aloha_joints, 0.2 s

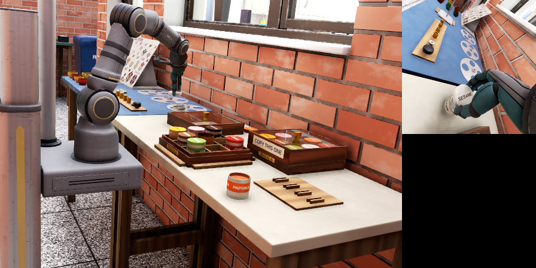R joints -6 14 29 97 13 37 -33, 441 302 908, 0 0 -100, 54 84 0, 44, tips 13 9 105, 18 67 105, 4 66 105. Torso joints 400. Base. Camera -254 -1232 1175, 46 85 -25, 89 -45 9
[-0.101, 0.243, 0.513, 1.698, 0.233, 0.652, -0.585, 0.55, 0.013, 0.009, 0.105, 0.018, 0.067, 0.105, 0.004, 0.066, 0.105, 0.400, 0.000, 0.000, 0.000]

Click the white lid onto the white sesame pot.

[-0.174, 0.304, 0.442, 1.661, 0.114, 0.583, -0.401, 0.36, 0.015, 0.039, 0.099, 0.017, 0.050, 0.102, 0.004, 0.054, 0.102, 0.400, 0.000, 0.000, 0.000]
